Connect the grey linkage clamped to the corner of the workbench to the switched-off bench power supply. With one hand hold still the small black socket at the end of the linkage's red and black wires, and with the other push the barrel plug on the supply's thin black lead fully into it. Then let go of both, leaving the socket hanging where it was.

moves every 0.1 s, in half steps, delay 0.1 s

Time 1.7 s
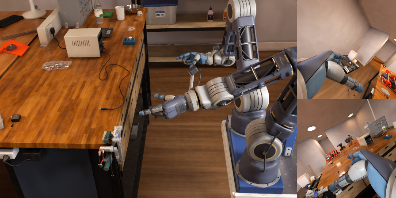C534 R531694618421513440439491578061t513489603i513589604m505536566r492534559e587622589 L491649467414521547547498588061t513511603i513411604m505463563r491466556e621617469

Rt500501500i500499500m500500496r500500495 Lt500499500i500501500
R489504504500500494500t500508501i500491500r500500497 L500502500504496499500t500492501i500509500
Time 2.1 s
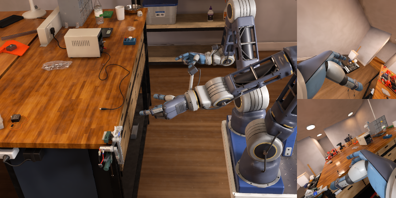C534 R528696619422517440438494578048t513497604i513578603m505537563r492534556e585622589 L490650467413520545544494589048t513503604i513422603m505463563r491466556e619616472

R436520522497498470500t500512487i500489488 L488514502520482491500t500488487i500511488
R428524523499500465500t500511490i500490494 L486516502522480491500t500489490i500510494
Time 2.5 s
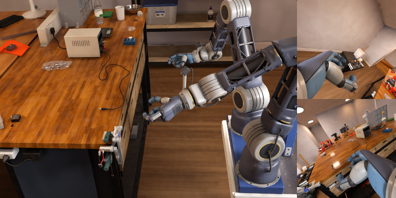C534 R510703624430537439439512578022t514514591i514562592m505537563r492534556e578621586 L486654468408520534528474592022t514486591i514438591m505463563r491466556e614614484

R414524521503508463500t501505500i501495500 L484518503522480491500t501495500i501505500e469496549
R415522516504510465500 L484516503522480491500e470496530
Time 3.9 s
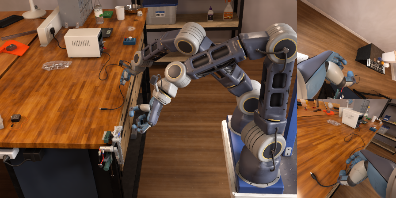C534 R447721616447583484489512599015t514520590i514558592m505536562r492534555e527640549 L473667469405531502478427565014t514480590i514442592m505464562r491466556e589610482

R434522422516528497500e424618339 L484516503524480490500
R437534426516524499500e440632364 L484516503524480490500
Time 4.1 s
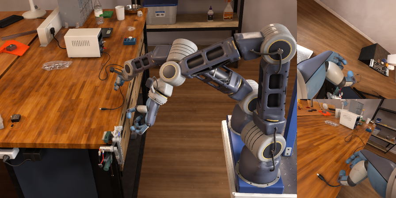C534 R439724608447585494500506600015t514520590i514558592m505536562r492534555e519652531 L471669469406534498470422556014t514480590i514442592m505464562r491466556e585610480

R445548440513518500500e455626405 L484514503522480491500
R459564469507510502500e465602456 L484512503520482491500
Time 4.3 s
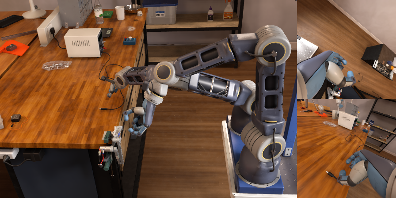C534 R433729601447585502506501600015t514520590i514558592m505536562r492534555e514665520 L469671469408538494464419546014t514480590i514442592m505464562r491466556e580610479

R470570493503504501500e473576494 L486512502519484494500
R480562502e480554510 L490510501517486495500
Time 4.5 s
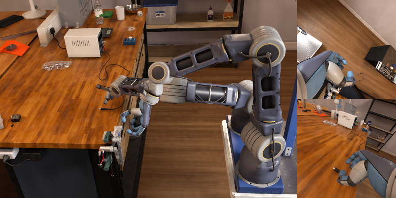C534 R429739600447585504508500600015t514520590i514558592m505536562r492534555e511674519 L467673470409541490458416536014t514480590i514442592m505464562r491466556e577610478

R488544502 L492508500513490494500
R496520501 L496502501506494498500
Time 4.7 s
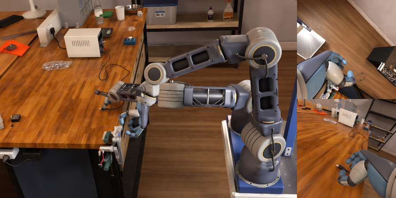C534 R427743600447585504508500600015t514520590i514558592m505536562r492534555e510678520 L466674469411543489455416531014t514480590i514442592m505464562r491466556e574611477

hold
R502498499 L504498501500500500500
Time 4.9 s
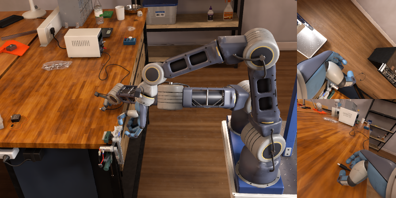C534 R427743600447585504508500600015t514520590i514558592m505536562r492534555e509678520 L466674470410543488456416531014t514480590i514442592m505464562r491466556e574611477

hold
hold
hold
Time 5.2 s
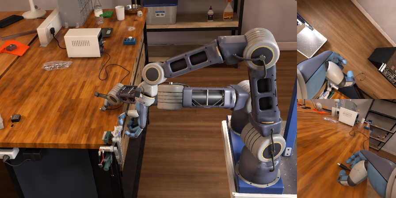C534 R427743600447585504508500600015t514520590i514558592m505536562r492534555e509679520 L466674470411543489455416531014t514480590i514442592m505464562r491466556e574611477

hold
R504496501 L504498499
R504494501 L506496498
hold
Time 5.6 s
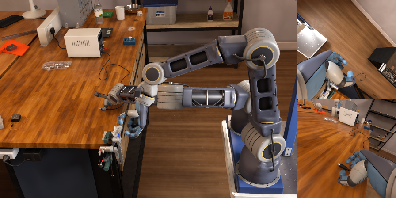C534 R427743600447585504508500600015t514520590i514558592m505536562r492534555e509678520 L466674470411543489455416531014t514480590i514442592m505464562r491466556e574611477

hold
R500508508500502500500
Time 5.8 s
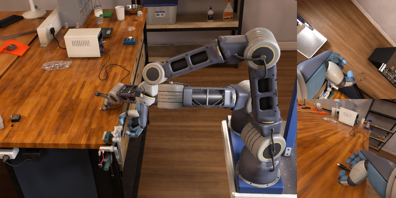C534 R427742600447585504508500600015t514520590i514558592m505536562r492534555e509678520 L466674470411543489455416531014t514480590i514442592m505464562r491466556e574611477

R497518516
R495524518500502500500
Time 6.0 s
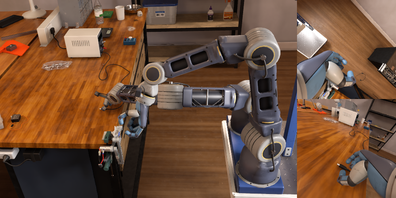C534 R427745602447585505509500600015t514520590i514558592m505536562r492534555e509680522 L466674470411543489455416531014t514480590i514442592m505464562r491466556e574611477

R498524515
R500524508
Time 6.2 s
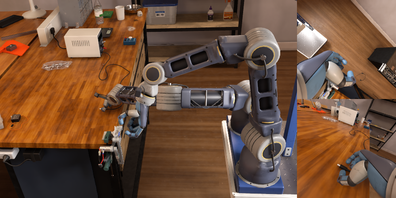C534 R426748604447585505510500600015t514520590i514558592m505536562r492534555e508683523 L466674470411543489455416531014t514480590i514442592m505464562r491466556e574611477

R501520504
hold
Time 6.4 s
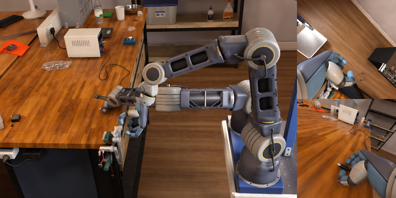C534 R426749604447585505510500600015t514520590i514558592m505536562r492534555e507684524 L466674470411543489455416531014t514480590i514442592m505464562r491466556e574611477

R504504499
hold
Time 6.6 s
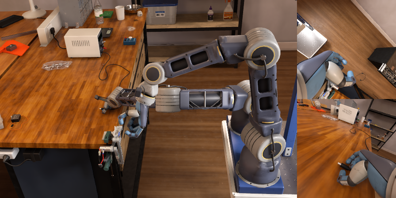C534 R426750604447585505510500600014t514520590i514558591m505536562r492534555e507684524 L466674469411543489455416531014t514480590i514442592m505464562r491466556e574611477

Rt500505501i500496501
hold
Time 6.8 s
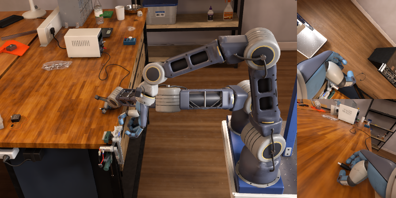C534 R426750604447585505510500600014t514520590i514558591m505536562r492534555e507684524 L466674470411543489455416531014t514480590i514442592m505464562r491466556e574611477

Rt500504500i500495500
Rt500503500i501495500
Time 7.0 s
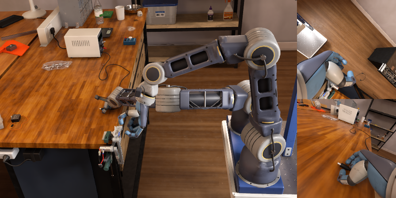C534 R426750604447585505510500600010t515523591i514555592m505536562r492534555e507684524 L466674470411543489455416531014t514480590i514442592m505464562r491466556e574611477

Ri501495500
R502504499t499498500i500495500
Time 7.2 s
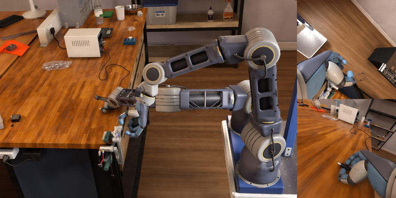C534 R426750604447585505510500600007t515525590i515552591m505536562r492534555e507684524 L466674470411543489455416531014t514480590i514442592m505464562r491466556e574611477

Rt499497500i500495500
Ri500495500
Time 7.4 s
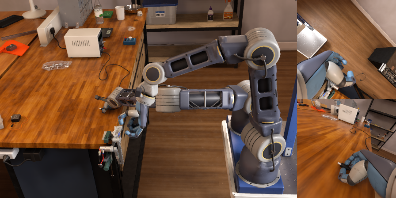C534 R426750604447585505510500600006t515525590i515549591m505536562r492534555e507684524 L466674470411543489455416531014t514480590i514442592m505464562r491466556e574611477

hold
Ri500496500
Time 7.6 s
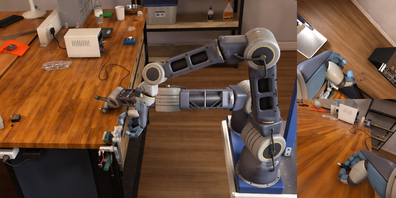C534 R426750604447585505510500600005t515524590i516546591m505536562r492534555e507684524 L466674470411543489455416531014t514480590i514442592m505464562r491466556e574611477

Ri500496500
Ri500496500
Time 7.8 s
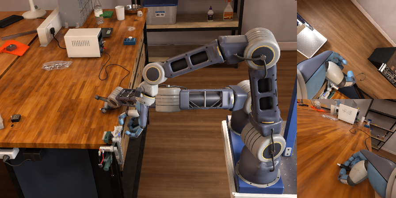C534 R426750605447585505510500600005t515523590i516545591m505536562r492534555e507684524 L466674470411543489455416531014t514480590i514442592m505464562r491466556e574611477

Rt499501500i500499499
Rt500504499i501498498m500500498r500500498
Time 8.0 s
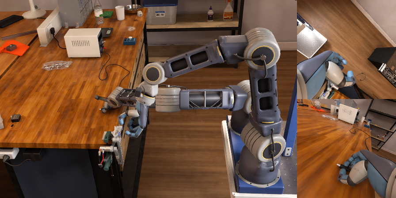C534 R426750605447585505510500600005t515523590i516544592m505536562r492534555e507684524 L466674470411543489455416531014t514480590i514442592m505464562r491466556e574611477

R503500497m500500497
R504492499i501497499r500500497
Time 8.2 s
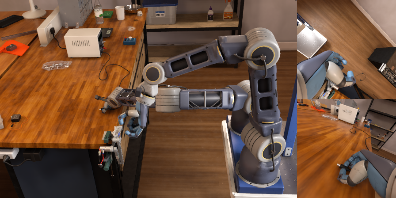C534 R426750604447585505510500600003t516525590i516544591m505536561r492534554e507684524 L466674469411543489455416531014t514480590i514442592m505464562r491466556e574611477

R503484501m500500497
R502476499t499500500i500497499r500500498
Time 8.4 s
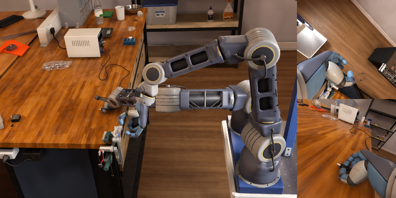C534 R426749604447585505510500600003t515526590i517545592m505536559r492534553e507683524 L466674470411543489455416531014t514480590i514442592m505464562r491466556e574611477

R502472499m500500498r500501498
R502470499
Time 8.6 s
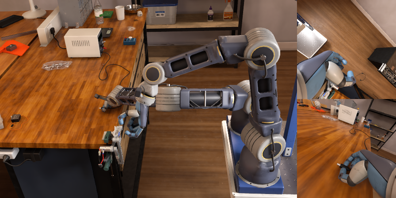C534 R426747604447585505510500600003t515525590i516545592m505536558r492534552e508681524 L466674470411543489455416531014t514480590i514442592m505464562r491466556e574611477

R503478501
R502488499
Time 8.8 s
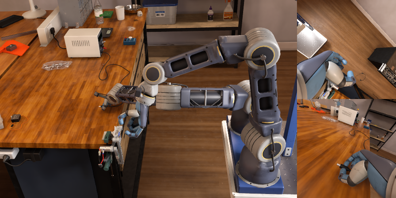C534 R426744604447585505510500600003t515525590i516544592m505536557r492535551e508680524 L466674470411543489455416531014t514480590i514442592m505464562r491466556e574611477

hold
hold
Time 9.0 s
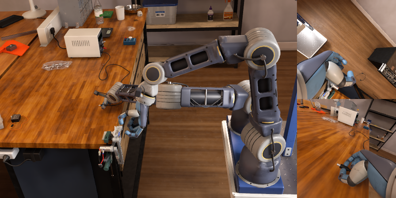C534 R426743604447585505510500600003t515525590i516544592m505536557r492535551e508680523 L466674470411543489455416531014t514480590i514442592m505464562r491466556e574611477

hold
R522494489497500503500t500503499i500496498 L498510507506496498500
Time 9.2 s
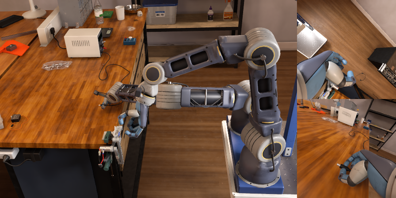C534 R426743604447585505510500600003t515525590i516544592m505536557r492535551e508680523 L466674470411543489455416531014t514480590i514442592m505464562r491466556e574611477

R541492479494500506500m500501498r500501499 L494520514513490496500
R559490467490498509500t501504498i501495497m500500498r500501498 L491526519517486493500
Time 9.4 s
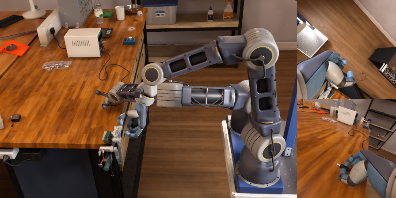C534 R430742602445584503510503600003t515525591i516544592m505537557r492535550e510674521 L465676471412545488453415525014t514480590i514442592m505464562r491466556e572611477

R570490463488498510500i501494497m500500498 L490530522517484493500
R577488457488500510500t501505498i502493496m500500498r500501498 L488532523518484492500
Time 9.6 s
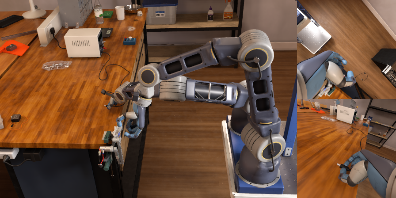C534 R438741598442581499509507599002t515526590i516544592m505537555r492536549e515664521 L464680473414548485450415517014t514480590i514442592m505464562r491466556e568612476

R580490454487500511500t500506497i502492495 L489534524520484491500
R579490452487498511500t500507496i501491494m500501498 L487536525520482491500
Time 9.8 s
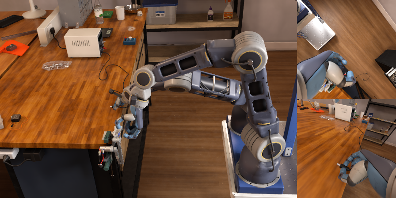C534 R448740592438578494508514599002t515526590i517544592m505537554r492536548e520652524 L462685477417553484445416505014t514480590i514442592m505464562r491466556e563613475

R577488451485498511500t501508496r500500499 L487536525522482491500
R572490442483498512500 L486536523523482493500
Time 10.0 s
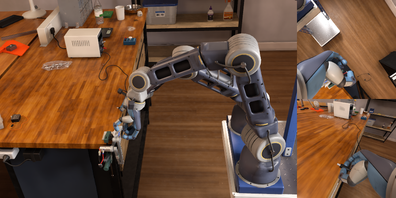C534 R454739587436576491507518598002t515526590i516544592m505538553r492536548e527641531 L461688479419557483443418496014t514480590i514442592m505464562r491466556e559615474

R563492434483498514500 L486536523521482493500
R552496427481496514500 L487536525520482491500
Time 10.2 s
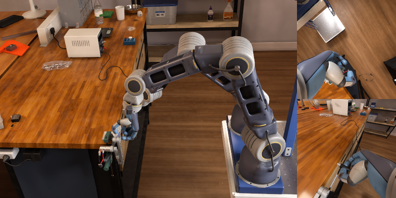C534 R461738580432572486505524597002t515526590i516544592m505538553r492536547e533634537 L459692481422560482442420486014t514480590i514442592m505464562r491466556e554616473

R542500422482496516500 L487536525522482491500
R532502416480498517500 L486536523522482491500
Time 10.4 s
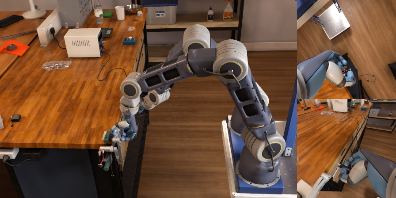C534 R466738569427565478501533594002t515526590i516544592m505538553r492536547e537630541 L457698484427565481440425472014t514480590i514442592m505464562r491466556e550619471

R525504412480498517500t501506497i502492495 L486536523522482491500
R517506413480498517500t500505497i501493496 L487536525523482493500
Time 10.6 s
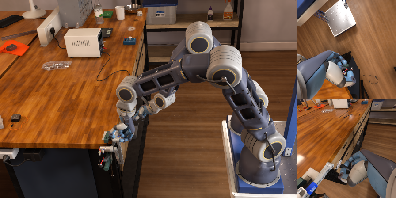C534 R468739562424560475499538592002t515526590i516544592m505538553r492536547e539629542 L456701486429568482440428465014t514480590i514442592m505464562r491466556e545622467

R512508412480498517500t500502499i501496498 L486536523523482493500
R507508410480498517500 L486536523520482491500
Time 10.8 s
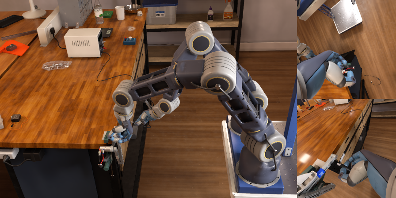C534 R469739552421553470496545589002t515526590i516544592m505538553r492536547e538629541 L454705489432572483441433455014t514480590i514442592m505464562r491466556e541625463

R503510409480496517500 L487538525520482491500
R500514412480496517500i501495497 L487538525522482491500
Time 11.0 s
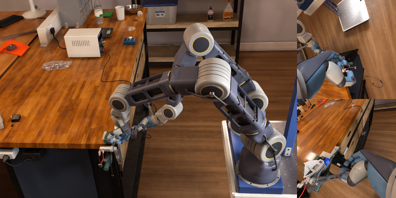C534 R470741540418544464491553585003t515526591i516544592m505538553r492536547e536631540 L452711493437576485443441443014t514480590i514442592m505464562r491466556e536628461

R496518413480498517500e469528474 L486538523522482491500
R489520413478498517500e463536470 L484538524523482493500
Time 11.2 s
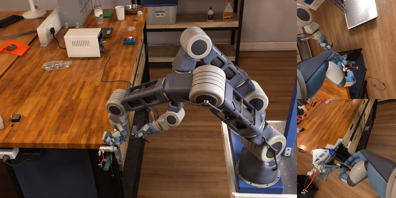C534 R469742533416538461488557581003t515526591i516544592m505538553r492536547e533634537 L451714494440579486444446437014t514480590i514442592m505464562r491466556e532632457

R484524415478496517500 L484538524523482493500
R475530420479496519500 L484540524520482491500
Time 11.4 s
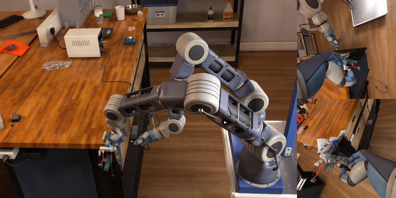C534 R467745523414529458483563576003t515526591i516544592m505538553r492536547e529638534 L449718497443581489448454429014t514480590i514442592m505464562r491466556e528637454

R466536427479498519500 L484542524520482491500
R458540434480498517500 L484546524522482491500e461560464
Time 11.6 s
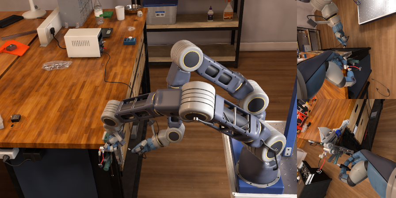C534 R463748515413519455478567571003t515526591i516544592m505538553r492536547e523645532 L447723500446584491451461422014t514480590i514442592m505464562r491466556e524642452

R452544440480498517500 L482546522523482493500e460570458
R447546443480496517500 L479548521519484494500e461572464
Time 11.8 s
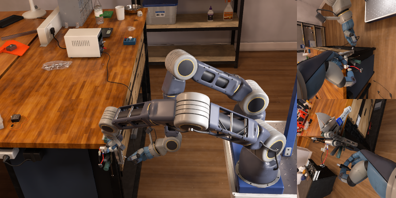C534 R457754506412508453472572564003t515526591i516544592m505538553r492536547e518654529 L444730503450587496457471415014t514480590i514442592m505464562r491466556e520649447

R444544448480496517500t500503498m500500501 L479550519515488495500e464574472
R443534457482498516500t500504497i501494496 L477550514513490496500e465576475
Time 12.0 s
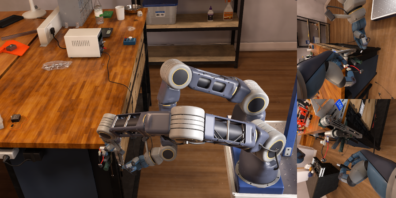C534 R452758502412501452468574560003t515526591i516544592m505538553r492536547e513662528 L442734504451587498459475412014t514480590i514442592m505464562r491466556e516657444

R442522468485498513500t500505497i501493496 L478548509510494497500e469572482
R450498488492498509500t500506497i501492495m500500499 L480542504504496499500e476562489
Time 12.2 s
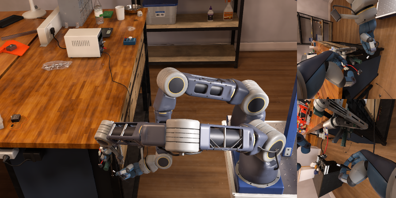C534 R445760498413494451464576555002t515526590i516544592m505538553r492536547e511669528 L439740505453588500462479410014t514480590i514442592m505464562r491466556e513664441

R465480509t501505498i501493496 L486534502e481550493
R483480512500500500500t501504498i501494496 L492516502e489530497
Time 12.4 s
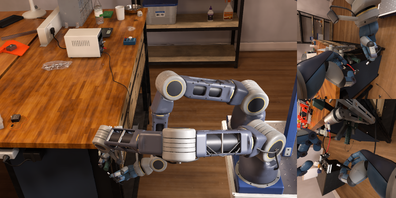C534 R441758498413492451463576554002t515526590i517544592m505538553r492536547e510669529 L438744505453588500462480410014t514480590i514442592m505464562r491466556e511670440

Rt501502498i500495497 Le496512499
Ri500495497m500500501 L502498499
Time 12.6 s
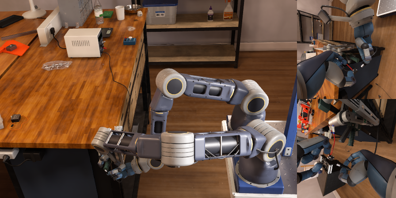C534 R440758499413493451463576554003t515526590i518544592m505538552r492536547e510668529 L437745506453588500462480410014t514480590i514442592m505464562r491466556e510671440

hold
hold
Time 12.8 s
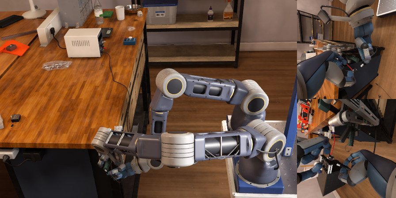C534 R440758499413493451463576554003t515526590i516544592m505538553r492536547e510668529 L437745505453588500462480410014t514480590i514442592m505464562r491466556e510671440

L503498501
hold
